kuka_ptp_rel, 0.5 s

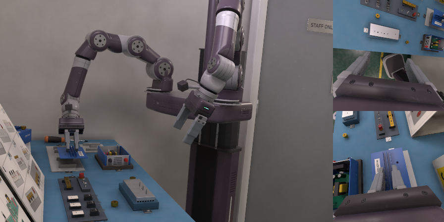R joints 20 56 18 91 78 43 22, 500 -191 68, 28 61 -74, 91 -43 0, 22. L joints 32 28 9 112 42 40 87, 420 299 216, 21 -38 -90, -47 -85 25, 94. Torso joints 815. Base. Camera 1264 1046 431, -71 -69 -14, -70 71 7

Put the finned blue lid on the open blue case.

R: PTP_REL {A1 -0.79, A2 -17.50, A3 13.03, A4 18.29, A5 16.12, A6 -1.23, A7 -20.86}
R: GRIP(0.0)
L: PTP_REL {A1 -0.12, A2 0.16, A3 -0.05, A4 -0.17, A5 -0.08, A6 0.02, A7 0.22}
